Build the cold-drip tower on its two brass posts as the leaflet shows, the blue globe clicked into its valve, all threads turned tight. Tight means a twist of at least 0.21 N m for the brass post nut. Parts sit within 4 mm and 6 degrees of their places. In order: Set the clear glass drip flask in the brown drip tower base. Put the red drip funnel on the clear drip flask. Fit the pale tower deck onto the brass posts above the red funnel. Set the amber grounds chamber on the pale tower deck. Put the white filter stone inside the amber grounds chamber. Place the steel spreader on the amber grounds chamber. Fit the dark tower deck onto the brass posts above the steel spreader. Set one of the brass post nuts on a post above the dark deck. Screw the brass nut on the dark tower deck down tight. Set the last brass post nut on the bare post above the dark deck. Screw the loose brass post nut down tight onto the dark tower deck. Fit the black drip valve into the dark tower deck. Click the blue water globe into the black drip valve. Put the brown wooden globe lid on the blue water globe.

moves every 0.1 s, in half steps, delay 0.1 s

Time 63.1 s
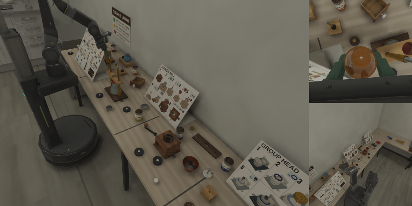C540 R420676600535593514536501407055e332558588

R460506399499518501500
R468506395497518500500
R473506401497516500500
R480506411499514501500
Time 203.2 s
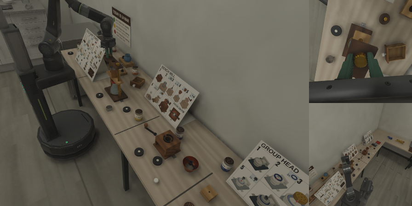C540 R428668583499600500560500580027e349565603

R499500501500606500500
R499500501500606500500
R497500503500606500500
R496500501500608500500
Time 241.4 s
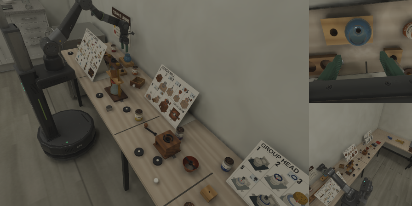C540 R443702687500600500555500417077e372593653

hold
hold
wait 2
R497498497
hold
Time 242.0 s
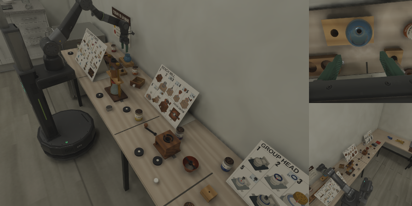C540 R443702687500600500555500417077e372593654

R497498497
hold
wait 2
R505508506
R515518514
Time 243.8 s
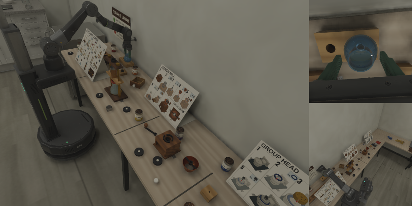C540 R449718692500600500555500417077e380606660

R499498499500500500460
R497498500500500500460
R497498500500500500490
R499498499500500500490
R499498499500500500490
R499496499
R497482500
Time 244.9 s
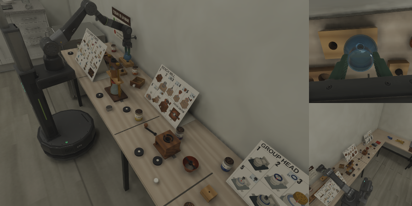C540 R449711692500600500555500417049e378602658

R471396513500496500500
R462396518499494499500
R455398522500494500500
R445406525500494500500
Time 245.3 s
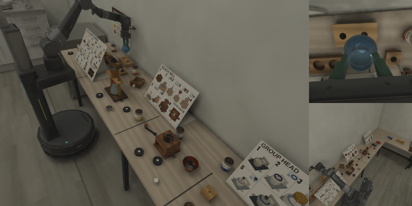C540 R445692694500600500557500418049e369592655

R435414529500492500500
R423426534500490500500
R417436537500490500500
R412444536500488500500
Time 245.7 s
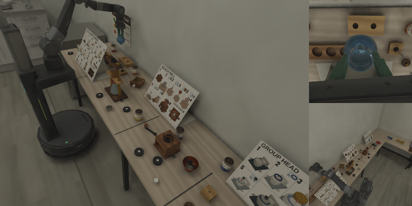C540 R431671701501600500562500422049e357582653

R410446538500488500500
R409444539501488501500
R410444541501488501500
R412444539500490500500
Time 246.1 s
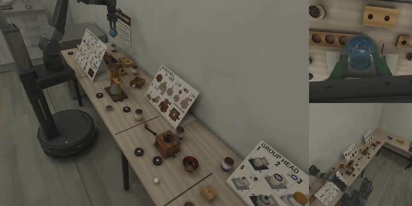C540 R412660709501600500569500427049e344575651

R412444539500490500500
R412442536501488501500
R415442537500488503500
R422448533499490501500
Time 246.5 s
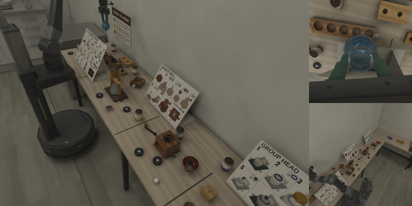C540 R393648718501600501574500433049e333570649

R432454529500492500500
R449466519500494500500
R467476511500496500500
R484488506
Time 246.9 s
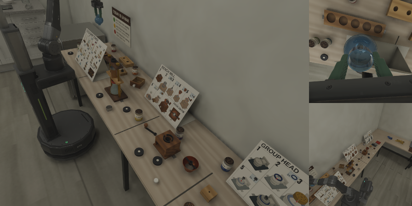C540 R378639724501600500578499438049e327568648

R494494500
hold
hold
hold
hold
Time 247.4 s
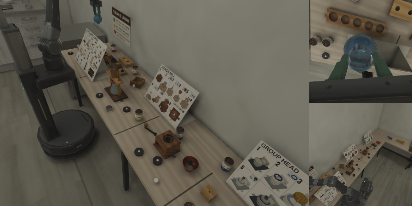C540 R376637725501600500579499439049e326568648

R502498496
hold
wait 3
B499499500
B497494500
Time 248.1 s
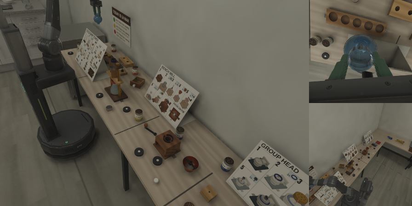C540 R377637725501600500579499439049e326568648

B494488500
B490481500
R502496493501500501500 B486475500
B483469500
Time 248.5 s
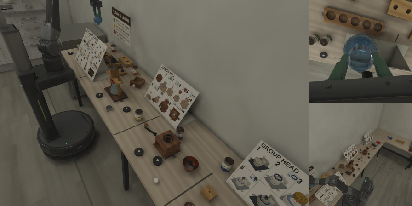C540 R378637722501600500579499439049e327568643

R499496496 B480464500
B478459500
B475454500
B473450500
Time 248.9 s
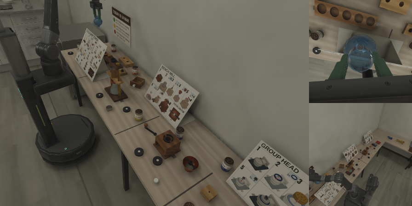C540 R381637706500600500579500439049e331568626

B471446500
B469443500
B467440500
B466438500
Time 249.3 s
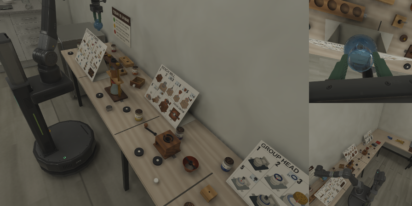C540 R388637679500600500579500439049e338568601

B465436500
B465435500
B465435500
B465436500
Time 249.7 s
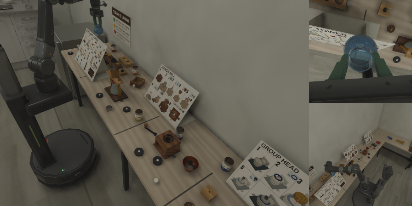C540 R395637652500600500579500439049e345568571

B465437500
B466439500
B468441500
B470443500
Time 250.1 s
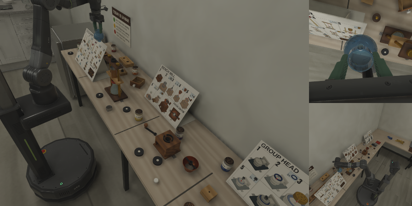C540 R403637618500600500579500439049e352568541

B471447500
B473451500
B476455500
B478460500
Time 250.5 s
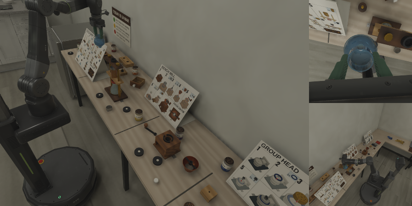C540 R409637596500600500579500439049e359568516

B481466500
B484472500
B488477500
B491483500
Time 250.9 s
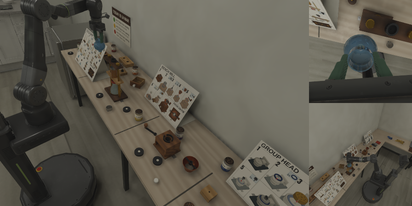C540 R413637576500600500579500439049e363568499

B494489500
hold
hold
hold
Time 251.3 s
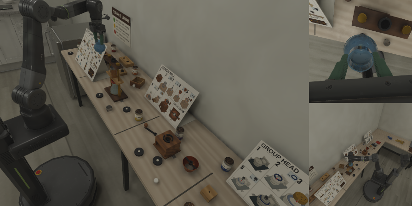C540 R415637570500600500579500439049e364568493

hold
hold
R513500494
R533504492
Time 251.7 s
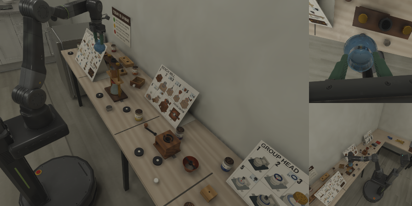C540 R415637571500600500579500439049e364568494

R554510489
R567514488
R574514487
R570514488
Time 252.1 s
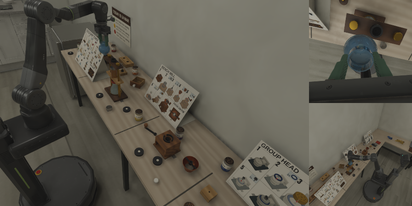C540 R423639569500600500579500439049e369570496

R554510489500500500500
R537506491
hold
R503498497
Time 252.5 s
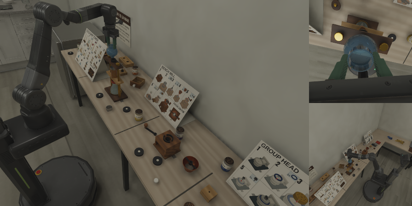C540 R437642567499600500579500439049e376574499

R499498499
hold
hold
hold
hold
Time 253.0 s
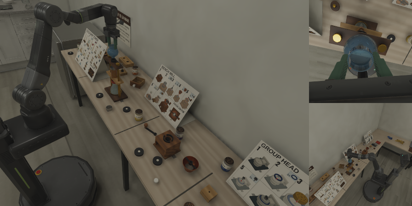C540 R438642567500600500579500439049e376574499

R499498499
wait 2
R497506497
R497516497
R499522499499500501500
R499520499
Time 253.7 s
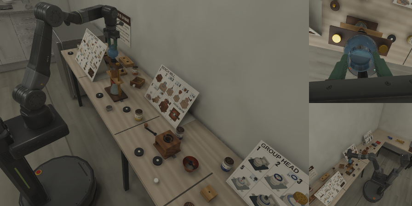C540 R438645567500600500579500439049e376574499

R499518499
R497516497
hold
hold
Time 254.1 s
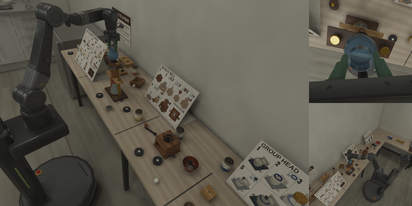C540 R438648568499600499579500439049e377575500

hold
R500510497
R500514497
R499520499
R499524499
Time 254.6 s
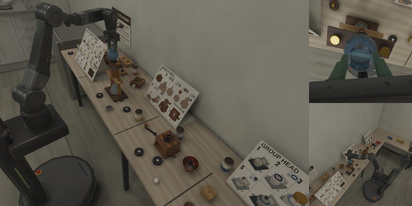C540 R438649567500600500579500439049e377575500

hold
hold
R500514497
R500504497
R499496499
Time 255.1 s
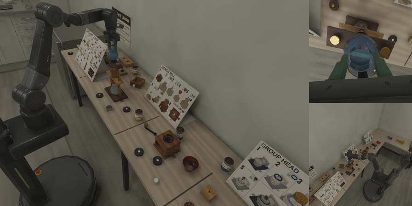C540 R438649567500600500579500439049e377575500

R499488499
R500486497
R499490496
hold
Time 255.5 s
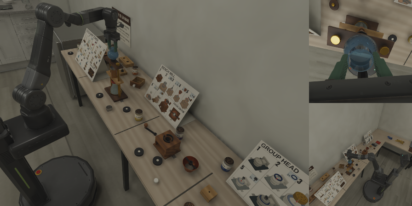C540 R438647568499600499579500439049e377575500

hold
R499504499
R499510499
hold
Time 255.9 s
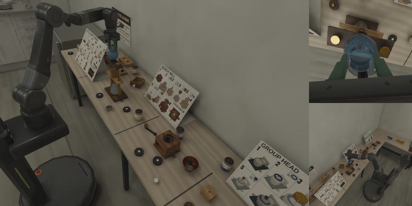C540 R438648568499600499579500439049e377575500

hold
hold
R500500497500500500516
hold
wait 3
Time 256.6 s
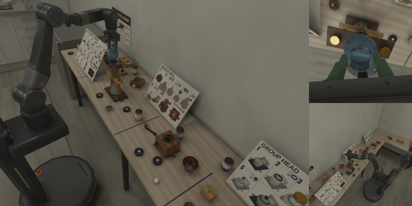C540 R438649568499600499579500439053e377575500

R497498497
R497492497
R499480499
R492470500
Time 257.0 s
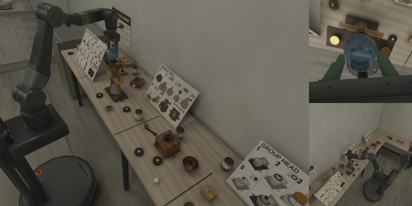C540 R438649568499600499579500439065e377575500

R477466502
R457468506
R434478511
R427486512
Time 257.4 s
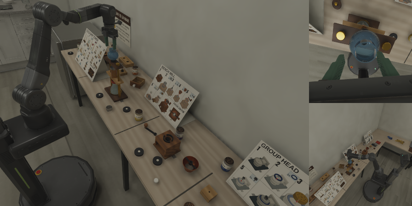C540 R435643568499600499579500439065e374573499

R433490512
R447492510
R461494505
R477496502
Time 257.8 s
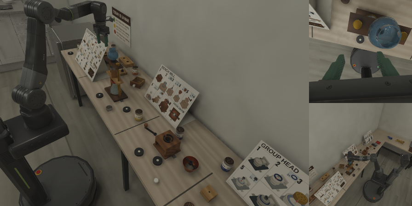C540 R419640572499600499579500439065e367570497

R490496498
hold
hold
hold
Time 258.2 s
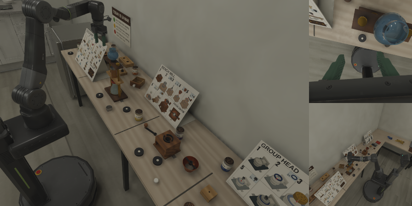C540 R416640572499600499579500439065e366570496

R494510505504502496480
R488522516510502493500
R480538532515504489500
R474552542519504488500
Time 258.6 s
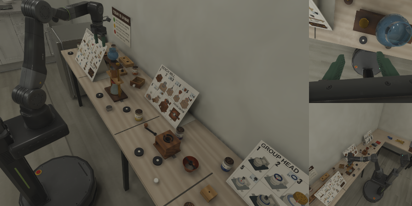C540 R415642574501600502578500438065e365569496

R469564555523506484500
R467570559526506484500
R468576561523506487500
R473578559518506490500
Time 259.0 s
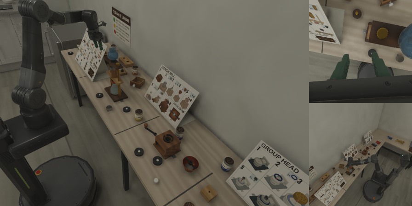C540 R409655585512598517576502435045e361569497

R483584556510508491500
R493588549506508495500
R509592543503506497500
R521590538500506497500
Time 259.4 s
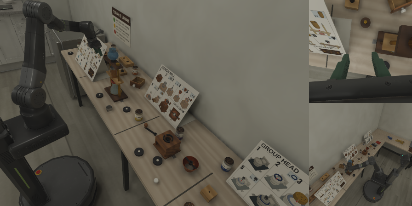C540 R406673598519595524572503431045e360575508

R534590532500506497500
R540588529500506497500
R548584527502506496500
R554580527503506495500
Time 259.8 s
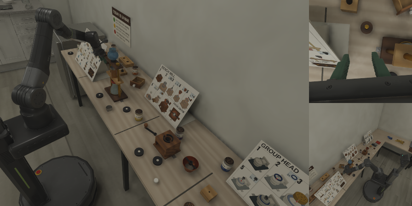C540 R412693606522595523569502428045e365587523

R559578527503506495500
R558576529503504495500
R552570525503504495500
R541558522
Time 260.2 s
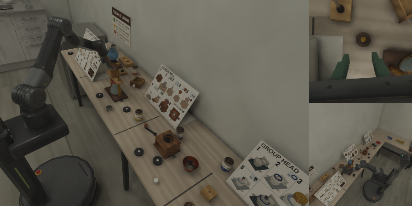C540 R424711612526594523566500425045e372601533

R530542516503502497500
R519526510
R508510503
R503502500
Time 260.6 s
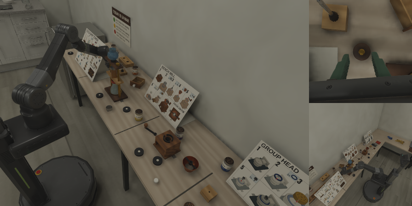C540 R431721616528593524565500424045e376611539

hold
hold
R500508497
R501522499
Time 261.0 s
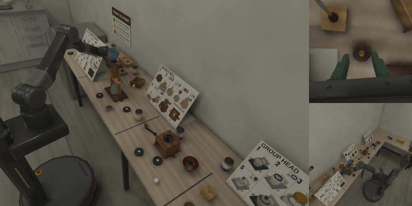C540 R432722617529593524565500424045e376612539

R504538499
R506548500
R506550500
R503546500
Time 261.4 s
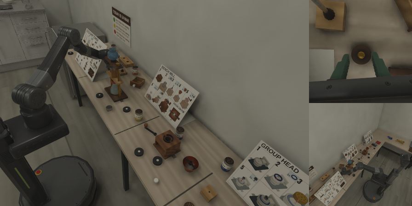C540 R432729617529593524565500424045e378617542

R501534499
R501524499
R500512497
hold
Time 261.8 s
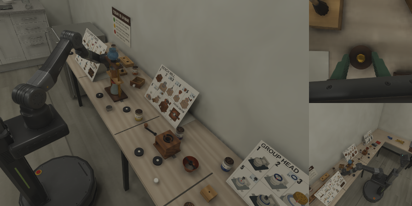C540 R433737617529593524565500424045e379623544

hold
R500498497500498500460
R500498497500498500460
R500498497500500500460
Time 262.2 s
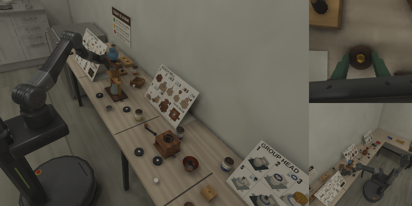C540 R433738617528593525566500425045e379623544

hold
R501498499500500500472
hold
hold
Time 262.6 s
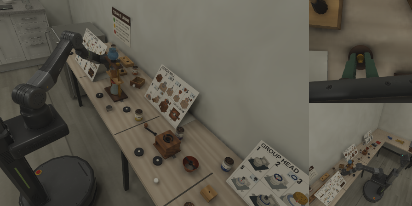C540 R433738617528593524566500425016e379623544

hold
R499488499
R499474499
R496450496
R493428493
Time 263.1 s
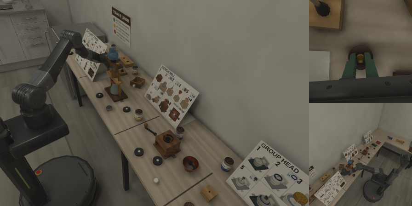C540 R433735617528593524566500425016e379622544

R484410488
R471400483500498500500
R459398478500496500500
R449402476500496500500
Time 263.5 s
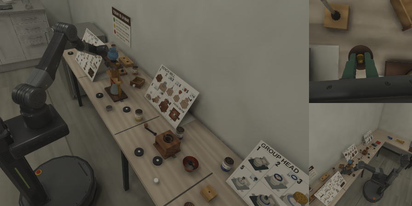C540 R428716615528593525566500425016e375608537

R445408474500496500500
R441410473500494500500
R449408468500494500500
R464402465500494500500
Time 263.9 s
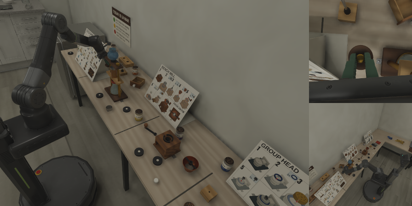C540 R416696610528592526569500428016e367592527

R482400459499494501500
R494400454499494501500
R500400449500494500500
R504400445500494500500
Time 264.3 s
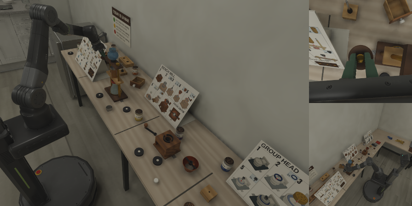C540 R413675601526593527572500431016e362579514

R507404442500494500500
R510406440500494500500
R512406438500494500500
R515406436500494500500
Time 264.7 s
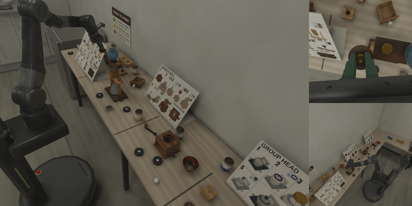C540 R414655589525593529576500435016e360569498

R515408436500494500500
R518410436500496500500
R533430441500496500500
R558462451
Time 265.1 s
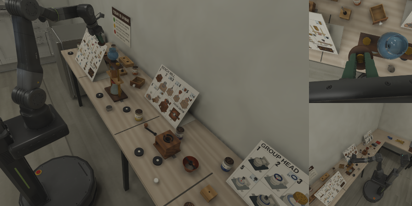C540 R418636576524592530578500438016e358563483

R573492464
R576510474
R565514482
R547512487
